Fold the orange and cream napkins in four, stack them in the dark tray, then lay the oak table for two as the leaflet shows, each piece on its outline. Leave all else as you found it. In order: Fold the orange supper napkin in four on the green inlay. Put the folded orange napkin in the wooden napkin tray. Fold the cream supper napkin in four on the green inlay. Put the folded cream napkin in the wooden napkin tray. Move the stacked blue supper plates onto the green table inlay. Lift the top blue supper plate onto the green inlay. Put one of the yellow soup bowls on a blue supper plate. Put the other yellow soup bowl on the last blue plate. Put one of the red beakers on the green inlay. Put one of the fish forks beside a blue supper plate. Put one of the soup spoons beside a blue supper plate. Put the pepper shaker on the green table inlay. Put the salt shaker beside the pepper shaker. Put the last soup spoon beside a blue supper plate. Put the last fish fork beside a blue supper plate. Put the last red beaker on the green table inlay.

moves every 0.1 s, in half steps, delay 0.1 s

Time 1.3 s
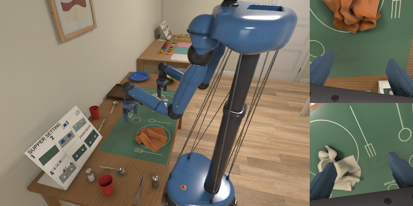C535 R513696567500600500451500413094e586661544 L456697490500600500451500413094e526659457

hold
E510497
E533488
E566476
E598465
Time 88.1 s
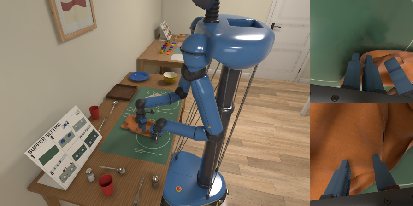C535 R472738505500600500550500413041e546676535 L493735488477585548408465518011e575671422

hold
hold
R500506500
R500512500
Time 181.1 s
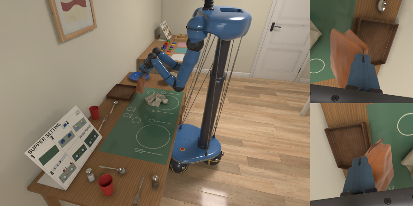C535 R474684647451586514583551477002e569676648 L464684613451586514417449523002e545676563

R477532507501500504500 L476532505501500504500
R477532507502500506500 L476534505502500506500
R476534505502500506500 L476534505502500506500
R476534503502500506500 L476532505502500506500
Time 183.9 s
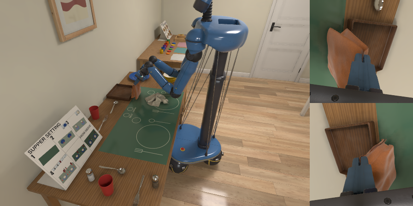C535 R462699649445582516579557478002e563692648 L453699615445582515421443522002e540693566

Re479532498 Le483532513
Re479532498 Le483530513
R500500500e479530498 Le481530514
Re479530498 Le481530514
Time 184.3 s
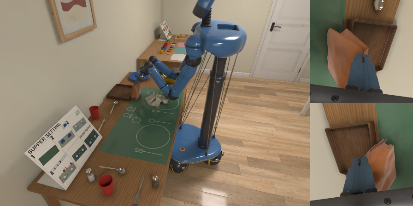C535 R462699649445582516579557478002e558699647 L453699615445582515421443522002e536700568

Re481526497 L500500500e483526513
Re483520499 Le486520510
R500500500e487516499 L500500500e490516509
Re492514500 Le493512506
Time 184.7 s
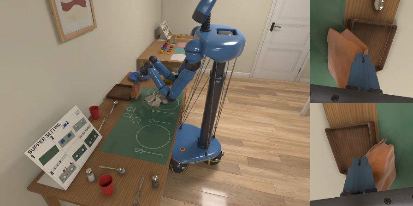C535 R462699649445582516579557478002e553705647 L453699615445582515421443522002e532705571

R500500500
Re498506501 Le497506503
hold
hold
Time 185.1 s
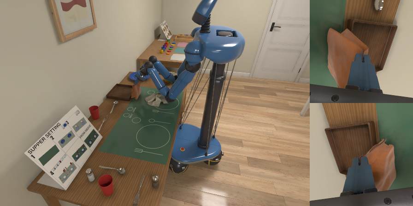C535 R462699649445582516579557478002e552707647 L453699615445582515421443522002e531707572

hold
hold
R496502501 L496502501
R488502503 L488502503
R479502506 L479502508
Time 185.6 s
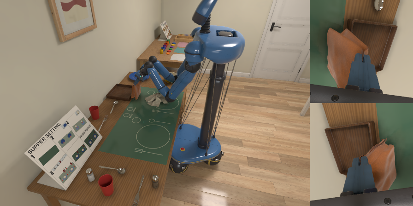C535 R462700649445582516579557478002e551707647 L452700616445582515421443522002e531707572

R471504508 L472504510
R468506511499498502500 L467506509
R468508511 L467506509
R467508509 L467508509
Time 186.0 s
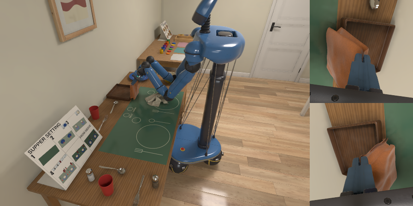C535 R455701651445582515579557478002e548705648 L446701618445582515421443522002e528705574

R467508509 L467508509
R467508509 L467510509
R467508509 L469510509
R469510509 L469510509
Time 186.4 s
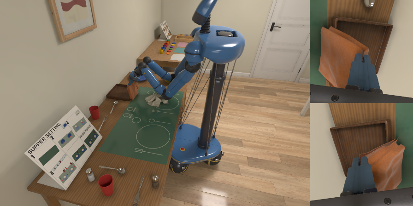C535 R447703654445582515579557478002e545703649 L438703620445582515421443522002e524703575

R469512509 L469512509
R469514509500500500500 L469514509500500500500
R469516509 L469514509
R471516508 L471516508
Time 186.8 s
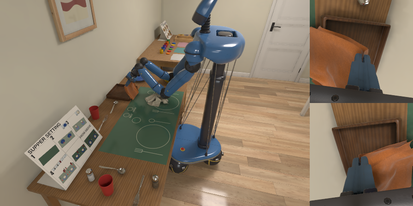C535 R441706655445582515579557478002e541700649 L432706622445582515421443522002e520701576

R471518508500500500500 L471518508500500500500
R471518506499500498500 L471518508
R471518506 L471518508499500498500
R473518508 L471518506
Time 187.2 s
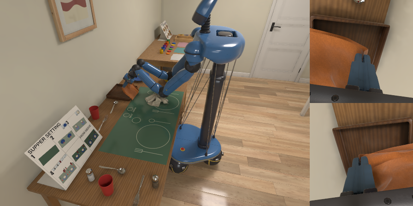C535 R433710657446583515580556478002e537698650 L424711624446583515420444522002e517698577

R473520508 L473518508
R471518508499500498500 L473520508500500500500
R473518508 L473520508499500498500
R475520507 L473520508
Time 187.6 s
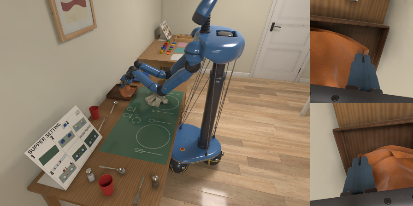C535 R427715659447583514581555478002e534695651 L418715625447583515420445522002e513695578

R473522508499500498500 L473520508499500498500
R473522508 L475522507
R475520507 L475520507
R475522507 L475522507499500498500
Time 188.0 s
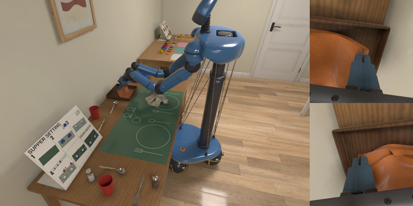C535 R421720661448584514581554478002e529691652 L412720627448584514419446522002e509692580

R475522507499500498500 L475522507
R475522507 L475522507499500498500
R475522507498500499500 L475522507
R477524507498500499500 L477524507499500498500
